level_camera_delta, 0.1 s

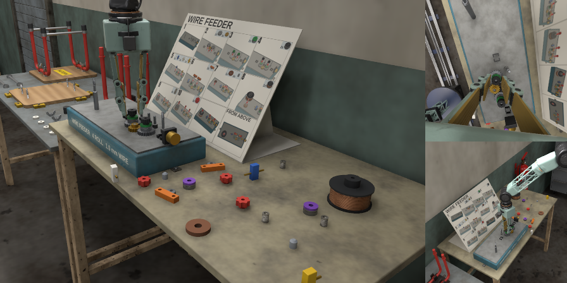R -231 358 1133, 0 100 0, 96 0 29, 34. Base. Camera 1308, 0 38 92, 100 -1 0

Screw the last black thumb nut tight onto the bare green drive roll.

R500500500500458500500
